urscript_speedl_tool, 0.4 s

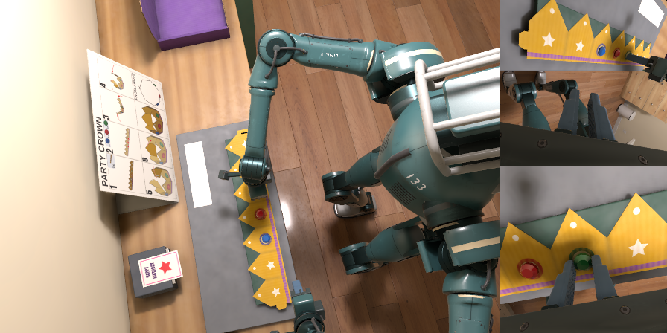R -47 1334 352, 0 100 0, -20 0 98, 23. L 60 1224 55, -13 76 64, -15 -65 75, 14. Base. Camera 1379, -5 95 30, 100 5 0

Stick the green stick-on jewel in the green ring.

speedl(in_tool([0.000, 0.000, 0.012, 0.00, 0.00, 0.00]), a=5) # right
rq_move(167) # right
speedl(in_tool([0.000, 0.000, 0.000, 0.00, 0.00, 0.00]), a=5) # left
rq_move(224) # left
set_base([0.000, 0.000, 0.000])
